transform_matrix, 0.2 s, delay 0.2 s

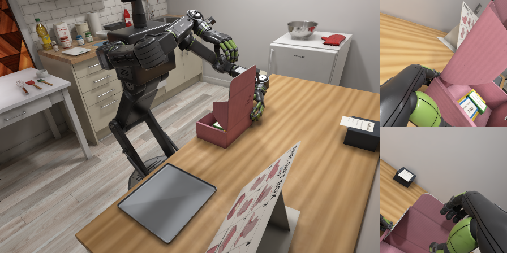R 483 50 1164, 34 -1 -94, 94 0 34, 53, tips 15 11 125, 21 81 126, 4 79 125, -12 79 122, -28 79 109. L 535 121 903, -39 -84 -38, -90 43 -1, 96, tips 15 12 123, 21 -106 124, 4 -106 126, -13 -107 122, -28 -104 102. Base. Camera 1023 -828 1519, -56 62 -55, 78 63 -7
right matrix: 0.006 0.941 0.338 0.483 1.000 -0.004 -0.007 0.050 -0.005 0.338 -0.941 1.164; gripper: 0.053; thumb: 0.015 0.011 0.125; index: 0.021 0.081 0.126; middle: 0.004 0.079 0.125; ring: -0.012 0.079 0.122; little: -0.028 0.079 0.109
left matrix: -0.165 -0.904 -0.395 0.535 -0.337 0.428 -0.838 0.121 0.927 -0.006 -0.376 0.903; gripper: 0.096; thumb: 0.015 0.012 0.123; index: 0.021 -0.106 0.124; middle: 0.004 -0.106 0.126; ring: -0.013 -0.107 0.122; little: -0.028 -0.104 0.102
base: 0.000 0.000 0.000

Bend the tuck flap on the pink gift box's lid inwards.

right matrix: 0.005 0.936 0.352 0.565 1.000 -0.003 -0.007 0.064 -0.005 0.352 -0.936 1.186; gripper: 0.040; thumb: 0.015 0.018 0.125; index: 0.021 0.073 0.126; middle: 0.004 0.070 0.125; ring: -0.012 0.071 0.122; little: -0.028 0.071 0.109
left matrix: -0.164 -0.904 -0.396 0.536 -0.337 0.428 -0.838 0.121 0.927 -0.004 -0.375 0.903; middle: 0.004 -0.106 0.125; little: -0.028 -0.104 0.103
